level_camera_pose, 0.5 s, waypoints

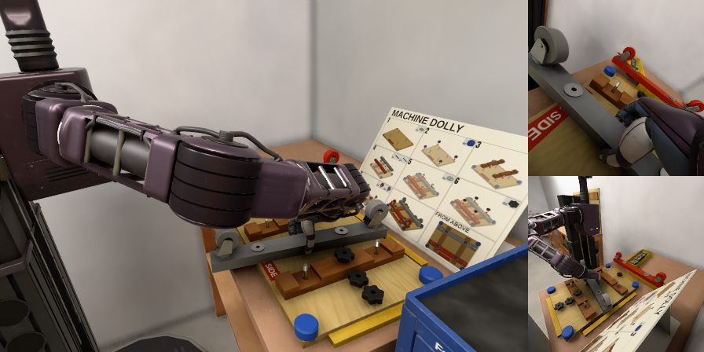R 54 404 540, -12 99 -3, -37 -2 93, 40, tips 13 14 105, 17 68 105, 3 65 106, -11 63 103, -23 62 92. Base. Camera 435, -3 41 91, 100 7 0
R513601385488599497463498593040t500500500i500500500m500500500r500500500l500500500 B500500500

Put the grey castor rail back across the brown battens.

R513599385488599497463498593021t505544481i499474494m501483495r501493498l499496500
